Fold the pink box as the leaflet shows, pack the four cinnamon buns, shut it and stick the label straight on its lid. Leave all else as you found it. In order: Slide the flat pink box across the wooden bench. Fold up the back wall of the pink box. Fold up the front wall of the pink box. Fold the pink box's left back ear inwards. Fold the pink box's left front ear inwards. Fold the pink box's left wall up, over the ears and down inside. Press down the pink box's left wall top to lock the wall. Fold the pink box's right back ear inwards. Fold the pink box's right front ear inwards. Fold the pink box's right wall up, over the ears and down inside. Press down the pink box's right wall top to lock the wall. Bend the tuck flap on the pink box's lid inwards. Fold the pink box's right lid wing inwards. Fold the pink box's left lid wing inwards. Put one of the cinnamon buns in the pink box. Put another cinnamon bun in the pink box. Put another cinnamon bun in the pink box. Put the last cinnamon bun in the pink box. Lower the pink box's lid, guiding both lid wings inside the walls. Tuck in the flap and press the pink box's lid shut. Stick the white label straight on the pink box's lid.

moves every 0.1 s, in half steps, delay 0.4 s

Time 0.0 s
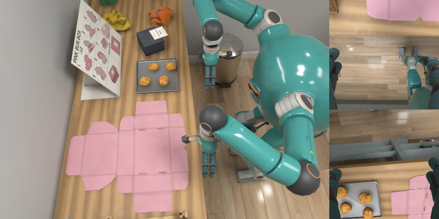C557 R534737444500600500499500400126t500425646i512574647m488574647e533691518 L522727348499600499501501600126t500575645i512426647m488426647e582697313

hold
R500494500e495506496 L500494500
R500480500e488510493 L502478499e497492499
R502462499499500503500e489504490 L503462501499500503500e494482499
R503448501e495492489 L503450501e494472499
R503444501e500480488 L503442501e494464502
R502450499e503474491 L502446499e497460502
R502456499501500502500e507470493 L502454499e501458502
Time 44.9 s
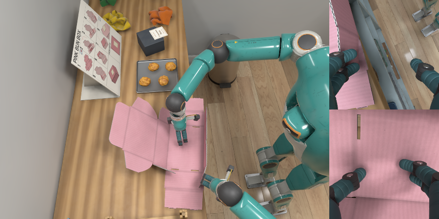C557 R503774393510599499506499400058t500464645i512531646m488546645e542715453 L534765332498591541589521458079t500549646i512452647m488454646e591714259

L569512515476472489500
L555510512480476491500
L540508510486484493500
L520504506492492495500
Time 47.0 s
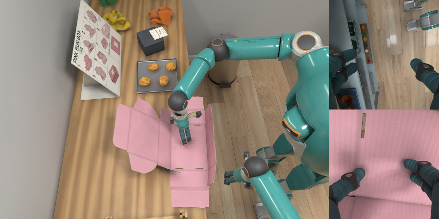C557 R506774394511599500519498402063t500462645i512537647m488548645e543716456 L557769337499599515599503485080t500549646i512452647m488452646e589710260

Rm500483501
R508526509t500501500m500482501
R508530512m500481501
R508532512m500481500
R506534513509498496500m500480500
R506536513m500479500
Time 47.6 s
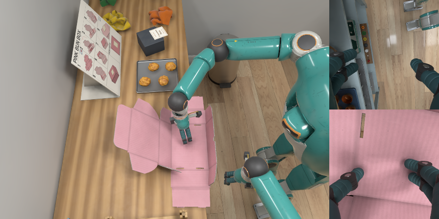C557 R506774394511599500520498402064t500460646i512538647m488545646e543716455 L557769336500599515599503485080t500549646i512452647m488452646e589710260

Rm500478500
R507536515m500477500
Rm500477499
Rt500502500m500476499
L493500500
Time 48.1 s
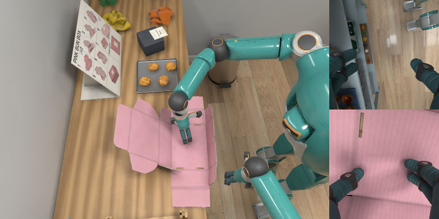C557 R506774393511599499521497402064t500460646i512538647m488543646e543716455 L557769336500599516599503485080t500549646i512452647m488452646e589710260

Rt500503500m500475499 L482502498
Rm500474498 L467504493500504500500
Rm500474498 L452506488502506499500
Rt500504500m500473498 L444506486502508499500
L439504487506514501500
Rm500472497 L440500489512520504500
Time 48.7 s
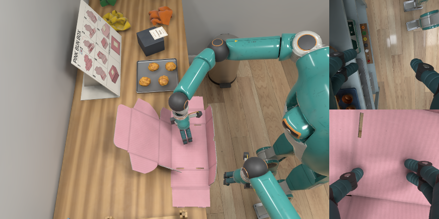C557 R506774393511599499521497402064t500459646i512538647m488542647e543716456 L556769336500599516599503485080t500549646i512452647m488452646e589710260

L442498492519524504500
Rt500505500m500472497 L442498499523528506500
L444498510526532511500
Rt500504500m500483499 L451498520524530511500i500498500
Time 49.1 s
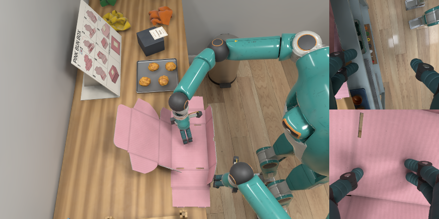C557 R506774393511599499522497402063t500459646i512538647m488541647e543716456 L545770333501598518598503478080t500549646i512452647m488452646e587711261

Rm500489500 L470498520513516506500
Rm500495501
Rm500498502
Rm500501502
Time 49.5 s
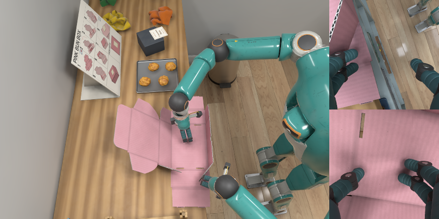C557 R506774394511599500522498403055t500461645i512538647m488529645e543716455 L535770333502595531592511462080t500549646i512453647m488452646e587715262

Rt500502500m500503503 Li500498499
Rm500506503 L495498515500502500500
Rt500501500i500499500m500508504 L488492548504506502500
Rm500511504 L487490573505506504500i500498500
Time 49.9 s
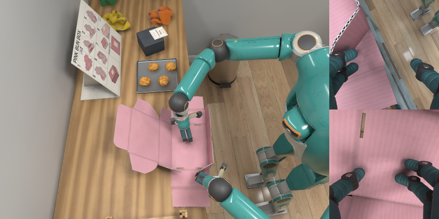C557 R506774394510599501522499403052t500462645i512538646m488524644e543716455 L530769336502592539587518454080t500549646i512453647m488452646e585717264

Rt500499500i500498500m500513504 L499496568
Rm500515505 L509502551
Rt500497501i500498500m500517505 L511506531i500498500
Ri500498500m500519505 L506506517
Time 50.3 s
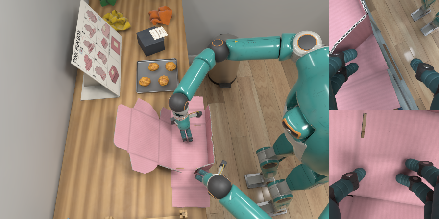C557 R506774394510599501522499402052t500463645i512539646m488525644e543716455 L529768340502592540586519453080t500549646i512452646m488452646e583717266

Rt500496501m500521505
Rt500495501m500523504 L492500488
Rt500495501i500501500m500525504 L484498460
Rt500494501m500527504 L484494434i500501500
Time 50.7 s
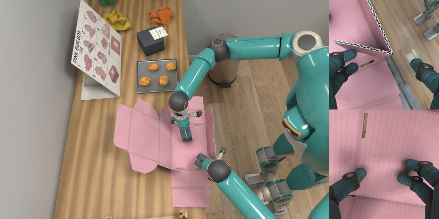C557 R506774395511599501522499402052t500464645i512539646m488527644e543716455 L530768352501591541585521452081t500549646i512451646m488452646e578719271

Rm500529504 L493492416
Rt500493500m500531503 L501490413i500502500
Rt500492501m500532503 L506494429e537480464
Rm500533502 L506496453
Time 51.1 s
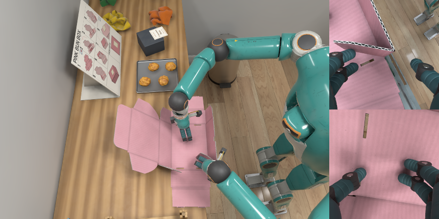C557 R506774395510599501521499402052t500464645i512537646m488529645e543716456 L529767349501591541585521452081t500549646i512450646m488452646e579718270

Rt500491501m500534502 L500498478
Rt500490501m500535502
Rm500535501
Rt500489501m500536501
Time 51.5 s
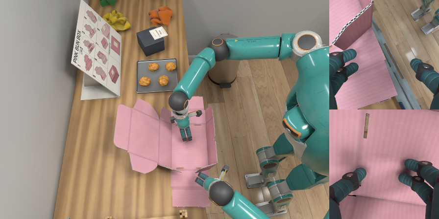C557 R506774395510599501521499402053t500464645i512538646m488529645e543716456 L530765332501591541585521452080t500549646i512451646m488452646e588715261

R507532500t500488500m500537500
R506528501506496494500m500538500
R505526504506492494500t500488500 L497502499
R504524502504488495500t500499500
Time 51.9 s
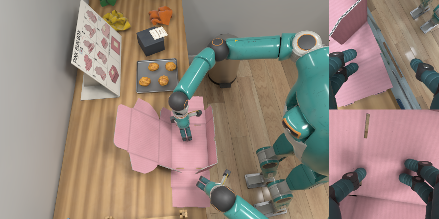C557 R506774395510599501521499402053t500464645i512538646m488530645e543716456 L530765329501591541585521452080t500549646i512452646m488452646e589714260

R504524500504486495500t500506500
R504524500507488496500t500508500
R506522501507492496500m500514499
R506522498t500506500m500506500
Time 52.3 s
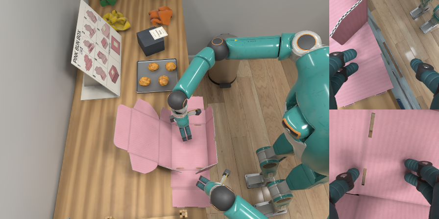C557 R506774397511599501524499403070t500453645i512538646m488542646e543715456 L530765329501591541585520452080t500549646i512452646m488452646e589714260

Rm500498501
Rt500505500m500491502
Rt500506500m500487502
R506522498m500482502
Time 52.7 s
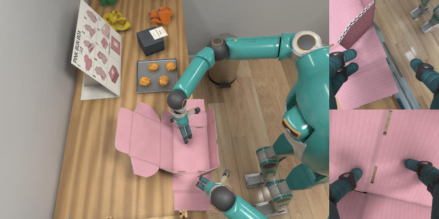C557 R505774397512599503529499404075t500458645i512538646m488562646e543715456 L530765329501591541585521452080t500549646i512452646m488452646e589714260

R504526500t500507500m500479502
R504530502m500475502
Rt500508500m500472501
Rm500469501
